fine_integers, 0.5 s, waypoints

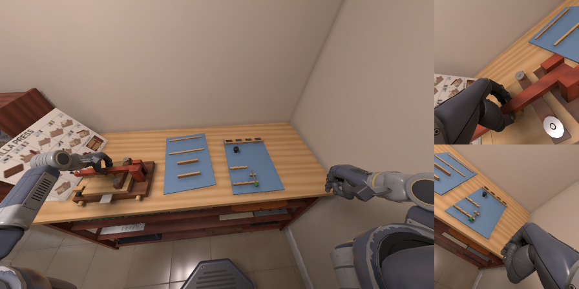R 304 -390 261, -1 0 -100, 100 1 -1, 0, tips 21 44 80, 17 48 124, 6 44 75, -10 40 66, -22 38 59. L 555 483 121, -1 0 -100, -100 -1 1, 19, tips 16 -29 124, 24 -63 125, 6 -63 125, -10 -43 56, -22 -42 51. Base. Camera 113 -7 701, 70 -6 -72, -9 -100 0
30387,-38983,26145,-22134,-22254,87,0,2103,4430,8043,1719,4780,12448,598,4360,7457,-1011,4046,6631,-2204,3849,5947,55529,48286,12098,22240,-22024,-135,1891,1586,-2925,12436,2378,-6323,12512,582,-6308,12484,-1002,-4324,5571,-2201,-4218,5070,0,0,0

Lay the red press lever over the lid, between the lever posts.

30367,-38992,26157,-22143,-22264,92,0,2100,4379,8050,1686,4750,12477,578,4391,7382,-1020,3990,6681,-2199,3849,5938,55586,48315,11920,22165,-22089,-143,2410,1573,-2575,12437,2382,-6624,12496,599,-6596,12466,-1032,-4263,5595,-2148,-4175,5100,-1,8,5
